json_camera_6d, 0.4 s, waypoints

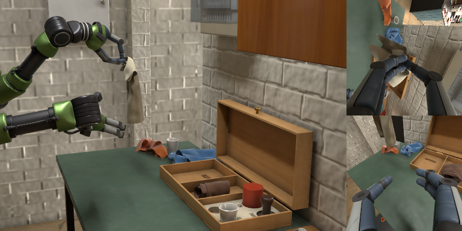R -191 45 1403, 43 28 86, 88 10 -47, 50, tips 0 -34 145, 12 33 146, -12 33 147. L -180 -195 1560, 63 56 54, 56 -81 19, 0, tips 0 7 143, 12 -3 145, -12 -3 146. Base. Camera 586, 0 -97 -23
{"right": {"position": [-0.191, 0.045, 1.403], "rotation": [0.220, -0.955, 0.201, 0.875, 0.102, -0.473], "gripper": 0.050, "thumb": [0.000, -0.034, 0.145], "index": [0.012, 0.033, 0.146], "middle": [-0.012, 0.033, 0.147]}, "left": {"position": [-0.180, -0.195, 1.560], "rotation": [-0.544, -0.186, 0.818, 0.558, -0.808, 0.187], "gripper": 0.000, "thumb": [0.000, 0.007, 0.143], "index": [0.012, -0.003, 0.145], "middle": [-0.012, -0.003, 0.146]}, "base": [0.000, 0.000, 0.000]}

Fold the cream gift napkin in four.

{"right": {"position": [-0.191, 0.016, 1.396], "rotation": [0.218, -0.955, 0.202, 0.874, 0.098, -0.476], "gripper": 0.049, "thumb": [0.000, -0.034, 0.145], "index": [0.012, 0.033, 0.146], "middle": [-0.012, 0.033, 0.146]}, "left": {"position": [-0.180, -0.224, 1.554], "rotation": [-0.545, -0.185, 0.818, 0.557, -0.809, 0.188], "gripper": 0.000, "thumb": [0.000, -0.012, 0.132], "index": [0.012, 0.013, 0.137], "middle": [-0.012, 0.014, 0.137]}, "base": [0.000, 0.000, 0.000]}
